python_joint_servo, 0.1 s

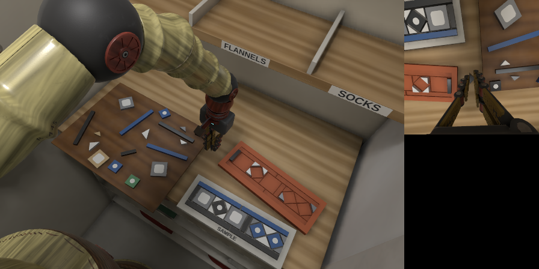R joints 9 30 34 79 1 37 -5, 642 -91 64, 0 1 -100, 9 100 1, 11. Torso joints 263. Base. Camera 193 -290 845, 49 27 -83, 52 -85 3
arm.servo_j([0.155, 0.520, 0.598, 1.371, 0.022, 0.652, -0.087])
arm.gripper.move(0.011)
torso.move(0.263)
base.move(0.000, 0.000, 0.000)

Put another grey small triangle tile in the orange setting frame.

arm.servo_j([0.256, 0.556, 0.579, 1.329, 0.008, 0.677, 0.032])
arm.gripper.move(0.009)
